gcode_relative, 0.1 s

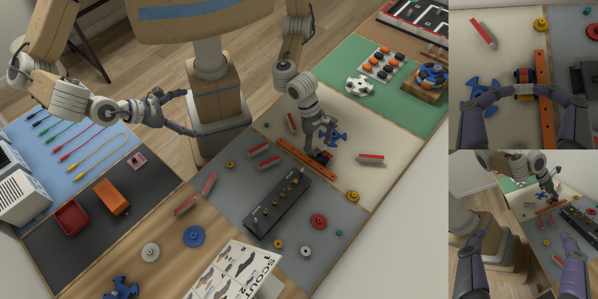R 304 -117 239, -15 82 -55, 98 8 -15, 126, tips 0 -74 146, 0 74 147. L 428 265 47, 45 25 -86, 49 -87 0, 28, tips 0 23 130, 0 -21 130. Base. Camera 829 -109 865, -52 7 -85, 26 96 -8

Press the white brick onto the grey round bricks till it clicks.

T2 G91 G1 X0.1 Y0.2 Z1.1 A0.0 B0.0 C0.0 S32.1
T2 M100 (thumb) 0.0 2.3 0.2
T2 M100 (index) 0.0 -2.0 0.0
